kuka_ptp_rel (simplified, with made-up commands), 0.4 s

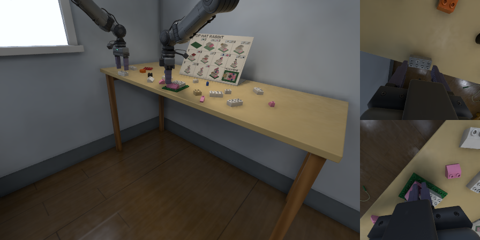R joints 2 18 -70 89 -26 -71 -49, 160 -12 778, 0 0 -100, 58 81 0, 10. L joints -41 5 22 102 -36 -59 25, 126 369 789, 0 0 -100, 13 -99 0, 62. Torso joints 613. Base. Camera -490 -669 1026, 67 58 -46, 67 -74 5

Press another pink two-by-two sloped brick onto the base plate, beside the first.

R: PTP_REL {A1 -0.61, A2 0.22, A3 0.98, A4 1.47, A5 -0.94, A6 -1.16, A7 0.17}
R: GRIP(23.3)
L: PTP_REL {A1 0.00, A2 0.02, A3 -0.06, A4 -0.05, A5 0.08, A6 0.04, A7 -0.03}
